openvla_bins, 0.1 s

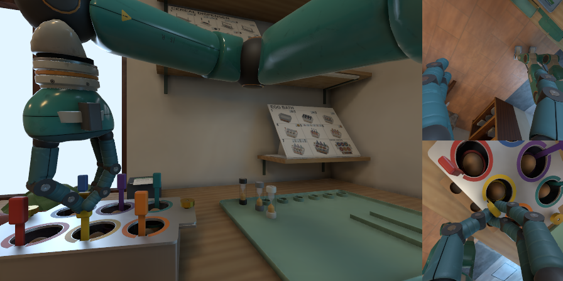R -175 82 243, -4 98 21, 47 -17 87, 0, tips 0 -7 144, 12 11 147, -12 -1 142. L -429 -12 -330, 0 100 0, 70 0 72, 126, tips 0 75 145, 12 -74 147, -12 -74 147. Base. Head -46 0. Camera 230, 0 -100 0

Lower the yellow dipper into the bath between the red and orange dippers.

129 129 127 128 124 126 0 128 126 130 128 130 130 128 129 129 128 128 128 128 128 128 255 128 128 128 128 128 128 128 128 128 128 128 128 128 128
